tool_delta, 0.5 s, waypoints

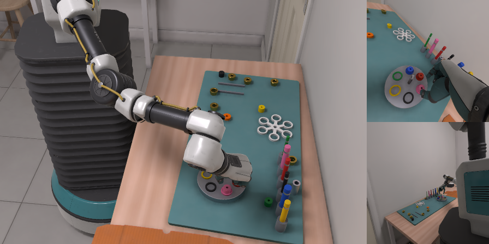R 130 882 699, -5 98 18, 96 0 28, 23, tips 15 20 124, 15 73 125, 7 43 69, -10 41 61, -22 40 55. Base. Camera 970, 0 69 72, 100 0 0

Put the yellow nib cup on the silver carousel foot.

R594562455503489479501t500499500i500501500m500500505r500500503l501500503 B500500500
